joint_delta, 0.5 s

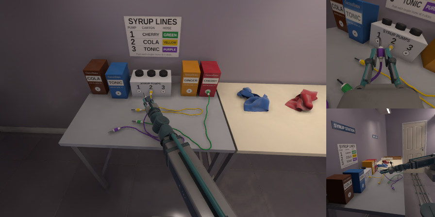R joints -24 83 29 4 113 1 52, 704 291 937, 91 40 -12, 41 -87 26, 19. Torso joints 530. Base. Head 2 44. Camera 37 173 1523, 72 3 -70, 4 -100 0

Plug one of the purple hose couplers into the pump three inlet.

R502534515516748747343481 B500500500 E500500
